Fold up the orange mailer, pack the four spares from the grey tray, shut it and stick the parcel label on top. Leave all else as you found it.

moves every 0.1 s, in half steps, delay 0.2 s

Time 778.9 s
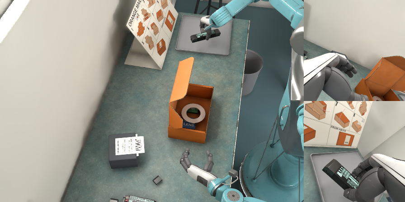C553 R550809568500600501465499594025t515526625i521566625m504566626e617758589 L527793399506526596600500494058t515490624i522416626m505416625e618779331

R512478374497462500500e446480465
R513478376499460498500e441462454
R512478374500460500500e439446448
R508480375500460500500e437456439
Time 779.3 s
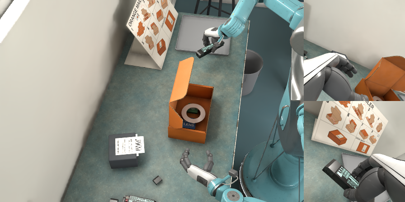C553 R553805541500600500440500580025t515526625i521566625m504566626e607755583 L527793399506526596600500494058t515490624i522416626m505416625e618778331

R494486377499460498500e437476432
R480492377499460498500e438488426
R468498381499462498500e442496421
R459500382498462501500e449500421
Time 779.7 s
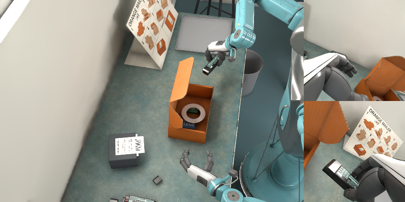C553 R554801515500600501419499558025t515526625i521566625m504566626e594746570 L527793399506526596600500494058t515490624i522416626m505416625e618778331

R454504386498464501500e456504423
R450506391498466501500e462512422
R441506405498476501500e467522425
R434508419498488501500e474522428
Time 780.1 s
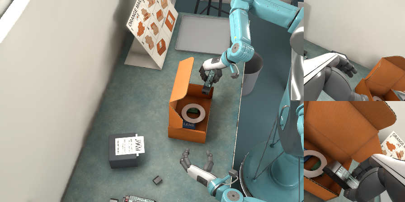C553 R546801489500600501406500534025t515526625i521566625m504566626e582746552 L527793399506526596600500494058t515490624i522416626m505416625e618779331

R426512432e478518427
R429510440e484514428
R453508465498500501500e492510457
hold
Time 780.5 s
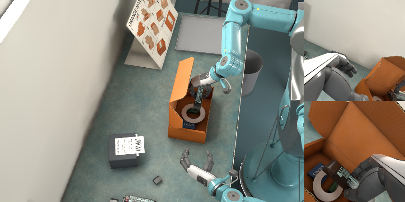C553 R533803471501600501403500523025t515526625i521566625m504566626e576749536 L527793399506526596600500494058t515490624i522416626m505416625e618778331

hold
hold
hold
hold
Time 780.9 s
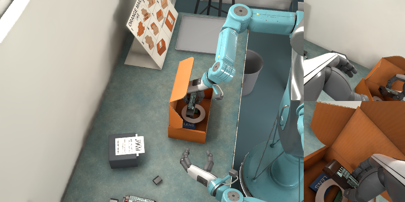C553 R527804466500600500403500523025t515526625i521566625m504566626e575751530 L527793399506526596600500494058t515490624i522416626m505416625e618778331

R500532500
R500564500
R500576500
R500568500
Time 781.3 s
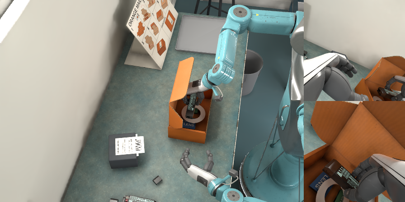C553 R527808466500600500403500523025t515526625i521566625m504566626e575752530 L527793399506526596600500494058t515490624i522416626m505416625e618778331

R500552500e499524496
R500534500
R500516500
hold
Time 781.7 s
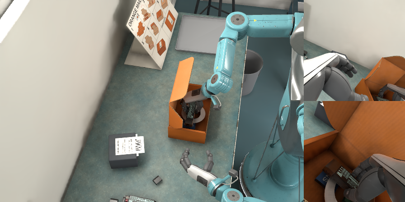C553 R527821466500600500403500523025t515526625i521566625m504566626e575760529 L527793399506526596600500494058t515490624i522416626m505416625e618778331

hold
Rt501516496i500490497m501494498
Rt500506499i500496499m500498499
Rt500499500i500501500m500501500
Rt500499500i500502500m500501500
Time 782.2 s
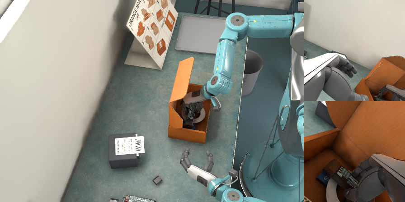C553 R527822466500600500403500523025t515526625i521566625m504566626e575761529 L527793399506526596600500494058t515490624i522416626m505416625e618778331

Rt500499500i500502500m500502500
Rt500498500i500502500m500502500
Rt500495500i500505500m500506500
Rt500492500i500509500m500509500
hold
